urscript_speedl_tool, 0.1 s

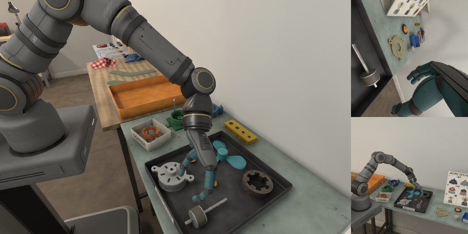R 22 328 236, -45 86 -25, 49 0 -87, 56, tips 13 5 105, 17 74 105, 4 73 105. Camera 467, -2 55 83, 100 3 0

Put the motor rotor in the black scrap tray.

speedl(in_tool([-0.079, -0.057, -0.047, -0.02, 0.44, 0.05]), a=5)
rq_move(77)
set_thumb([0.000, 0.000, 0.000])
set_index([0.000, 0.000, 0.000])
set_middle([0.000, 0.000, 0.000])
